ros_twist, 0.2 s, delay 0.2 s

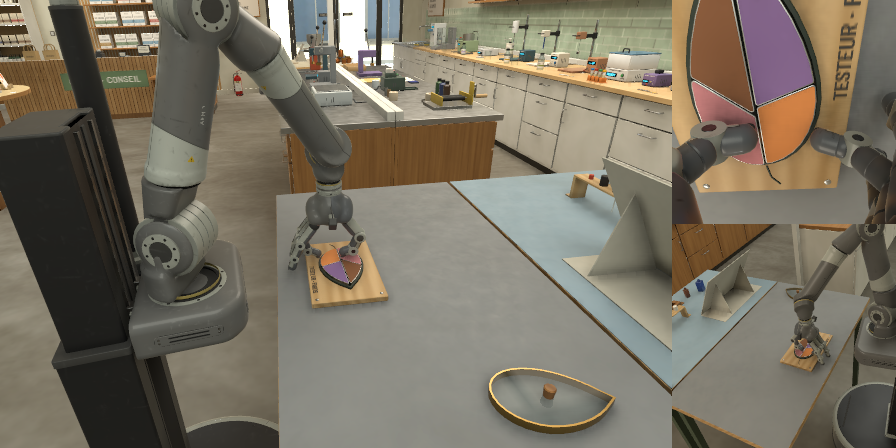R 386 151 29, -1 4 -100, -97 23 2, 43, tips 0 -34 158, 30 94 177, 0 32 160, -30 94 177. Base. Camera 166 -755 570, 23 87 -44, 96 -27 -3

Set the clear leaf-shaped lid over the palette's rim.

twist: {linear: {x: 0.049, y: -0.107, z: 0.088}, angular: {x: 0.00, y: 0.00, z: -0.32}}
gripper: {position: 0.033}
thumb: {thumb_x: 0.000, thumb_y: -0.008, thumb_z: -0.005}
index: {index_x: 0.000, index_y: -0.003, index_z: 0.006}
middle: {middle_x: 0.000, middle_y: -0.001, middle_z: -0.005}
ring: {ring_x: 0.000, ring_y: -0.003, ring_z: 0.006}
cmd_vel: {linear: {x: 0.000, y: 0.000}, angular: {z: 0.00}}
